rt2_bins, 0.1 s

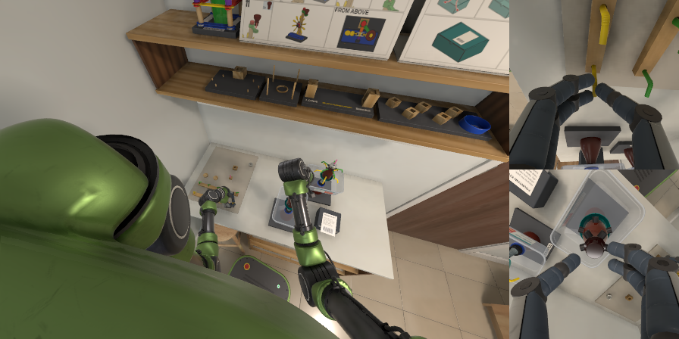R 484 29 320, 0 -1 -100, -80 60 0, 32, tips 0 -25 145, 12 24 147, -12 24 147. L 380 340 61, 15 -27 -95, 96 25 8, 1, tips 0 10 145, 12 -8 146, -12 -7 147. Base. Camera 95 35 1019, 48 26 -83, 48 -88 0

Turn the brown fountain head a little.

0 127 127 123 129 127 130 189 128 128 128 128 128 128 128 128 128 127 128 132 128 128 128 255 128 128 128 128 128 128 128 128 128 128 128 128
